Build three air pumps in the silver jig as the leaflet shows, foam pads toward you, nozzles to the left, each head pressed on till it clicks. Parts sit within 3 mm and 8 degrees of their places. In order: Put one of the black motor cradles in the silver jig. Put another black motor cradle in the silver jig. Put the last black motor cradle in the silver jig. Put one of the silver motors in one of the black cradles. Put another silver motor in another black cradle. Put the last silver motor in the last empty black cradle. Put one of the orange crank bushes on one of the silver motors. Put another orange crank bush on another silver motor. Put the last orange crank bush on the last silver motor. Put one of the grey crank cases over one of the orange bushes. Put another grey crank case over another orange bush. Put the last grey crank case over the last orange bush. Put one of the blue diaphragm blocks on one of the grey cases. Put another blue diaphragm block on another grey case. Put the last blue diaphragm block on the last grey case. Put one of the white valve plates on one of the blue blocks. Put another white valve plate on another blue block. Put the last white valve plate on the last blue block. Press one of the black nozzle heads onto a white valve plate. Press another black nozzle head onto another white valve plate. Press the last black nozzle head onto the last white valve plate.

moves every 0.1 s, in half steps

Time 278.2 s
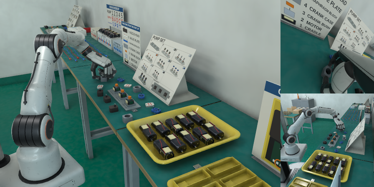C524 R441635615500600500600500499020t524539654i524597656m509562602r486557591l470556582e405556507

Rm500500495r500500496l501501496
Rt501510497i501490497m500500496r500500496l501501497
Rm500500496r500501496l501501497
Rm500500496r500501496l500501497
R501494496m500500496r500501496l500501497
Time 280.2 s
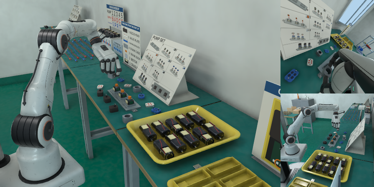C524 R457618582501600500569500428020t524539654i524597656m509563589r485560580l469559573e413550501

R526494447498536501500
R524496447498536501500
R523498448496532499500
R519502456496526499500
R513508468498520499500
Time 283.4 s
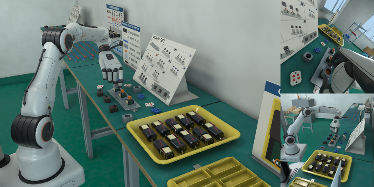C524 R465627569501600499544499410025t524535654i524600656m509563589r486560580l469559573e419548498

Rm500498510r500497509l501496505
Rt500498500m500498510r500498508l501498507
Rm499501509l500499505
Rm499501506r500500503
R501494498r500500503l500500502
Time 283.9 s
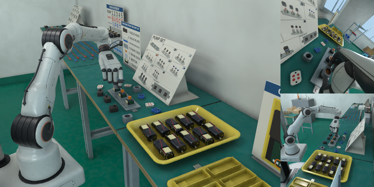C524 R465627569501600499544499410026t524533654i524600656m509562603r486557589l469556581e418548498

R501476496500502500500m500500502r500500503l501500502
R500458492500504500500t499498502i499502502r500500503l501500502
R503454476502512501500l500500502
R506462458502522501500l500500502
R511478443502530499500
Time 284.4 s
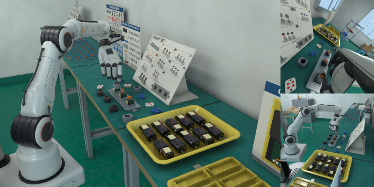C524 R465618564501600500536500407029t523531656i523602658m509562605r486557593l469556584e419545494

R510492436502534499500
R511502434500536500500
R510504436499536502500
R512504437499536502500
R512504437499536502500
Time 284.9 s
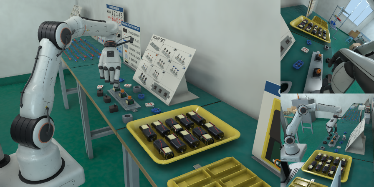C524 R469618548502600502503502400029t523531656i523602658m509562605r486557594l469556584e422540485

R512504439499536502500
R512504439499538502500
R512504439498538501500
R511504441498536501500
R513504441499536502500
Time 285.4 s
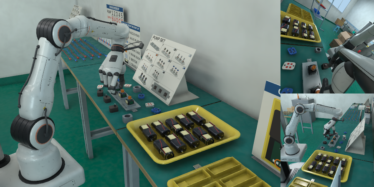C524 R472620532502600502468502405029t523531656i523602658m509562605r486557594l469556584e425536476

R515502442499536502500
R515504442498536501500
R515504442498536501500
R515504442499536502500
R515504442499536502500
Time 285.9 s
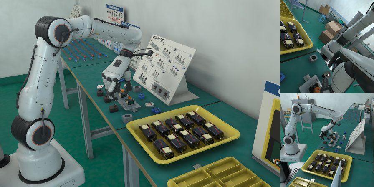C524 R476621516501600501437502422029t523531656i523602658m509562605r486557594l469556584e427534468

R514506444499534502500
R516508444498536501500
R516506444498536501500
R516506446500534500500
R513504454500528500500
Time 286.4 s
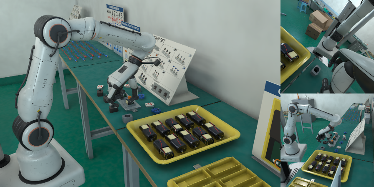C524 R481623501500600501415501448029t523531656i523602658m509562605r486557594l469556584e428532461

R510504467498520499500
R505508483498510499500
R500512494
R498512499500500500500
R500508500
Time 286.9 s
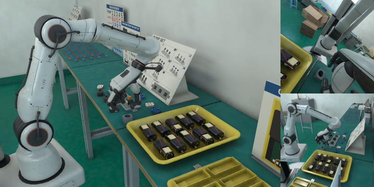C524 R482626497500600500410500456029t523531656i523602658m509562605r486557594l469556584e429532459

hold
hold
hold
R508508488500504500500
R514520479500506500500
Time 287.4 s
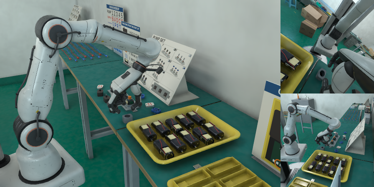C524 R483628495500600500409500458029t523531656i523602658m509562605r486557594l470556584e430532459

R511532484
R502536494500502500500
R499530498
R499518498
hold
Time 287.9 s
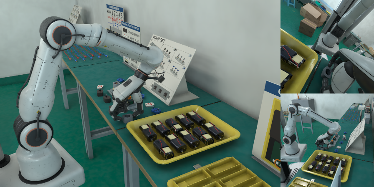C524 R484636494500600500409500459029t523531656i523602658m509562605r486557594l470556584e433533460

R498500499
hold
Rt501505498i501495498
hold
hold
Rt501504500i501495500
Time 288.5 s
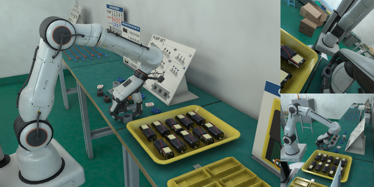C524 R484636494500600500409500459023t524536654i524597656m509562605r486557594l470556584e433533460

Rt500505500
Rt500502499i500498499
Rt500506497i500495497m500500496r500500497l501500497
Rt501510496i501491496r500500496l501501496
Rt501510497i502490496m500500495r500500496
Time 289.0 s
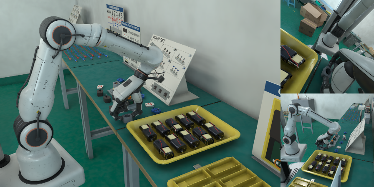C524 R484636494500600500409500459020t524538654i524596656m509562602r486557590l470556581e433533460

Rt501511497i502489496m500500495r500500496l501501496
Rr500500496
Ri501490497m500500496r500501496l500501497
Rm500500496r500501496l500501497
hold
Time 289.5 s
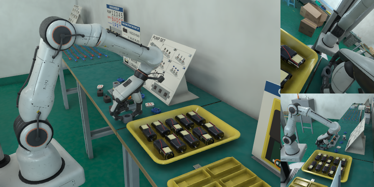C524 R484636494500600500409500459020t524538654i524595656m509562594r486558584l470558576e433533460

Rm500500496r499501496l500501497
R500500500
Rm500501497r499501497l500501497
hold
Rm500502498r500502498
hold
R498496499
